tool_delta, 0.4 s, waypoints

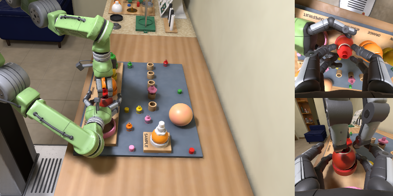R -129 662 753, 6 11 99, 100 0 -6, 99, tips 19 -58 146, 18 57 146, -18 38 149, -18 -38 149. L -129 624 754, 0 100 0, -24 0 97, 36, tips 19 26 146, 18 -26 146, -18 -26 146, -18 26 147. Base. Camera 1604, 4 65 76, 100 -6 0

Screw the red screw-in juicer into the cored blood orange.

R500500499500500500501t500500500i500500500m500489499r500510499 L500501500500500404499t500500500i500500500m500500500r500500500 B501500500
